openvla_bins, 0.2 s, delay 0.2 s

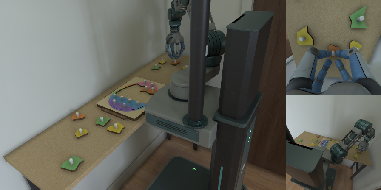R 206 -254 1526, 8 85 52, -22 -50 84, 24, tips 0 -21 157, 22 0 157, 0 21 157, -21 0 157. Base. Camera 1454, -8 -85 -52

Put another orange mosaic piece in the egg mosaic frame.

129 134 131 128 128 128 26 128 131 128 125 128 128 128 125 128 132 128 128 128 128 128
